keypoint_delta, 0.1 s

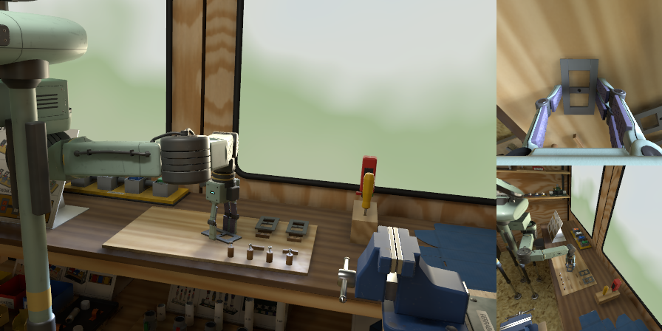R -53 502 1249, 0 100 0, 63 0 78, 57. Base. Camera 529, 1 24 97, 100 -4 0

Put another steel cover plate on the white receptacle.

R500498499505499507494499494 B500500500
